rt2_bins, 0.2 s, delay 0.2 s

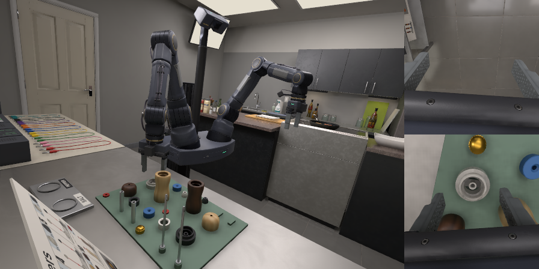R 212 -435 936, 0 2 -100, 89 46 1, 72. L 483 167 1139, 0 0 -100, 0 100 0, 110. Base. Camera 837 -842 1291, -67 70 -25, 70 70 11

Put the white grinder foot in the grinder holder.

0 128 128 110 127 128 128 88 128 128 128 128 128 128 0 128 128 128
